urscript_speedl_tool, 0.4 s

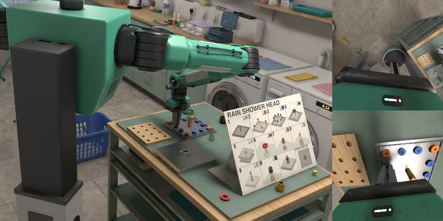R 103 791 1641, 0 100 0, 77 0 64, 8. L -407 431 1857, 0 100 0, 96 0 -27, 110. Base. Camera 837, 3 41 91, 100 -7 0

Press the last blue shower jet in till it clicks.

speedl(in_tool([-0.001, -0.001, 0.034, 0.00, 0.00, 0.00]), a=5) # right
rq_move(234) # right
speedl(in_tool([-0.003, -0.001, -0.001, 0.00, 0.00, 0.00]), a=5) # left
rq_move(0) # left
set_base([0.000, 0.000, 0.000])
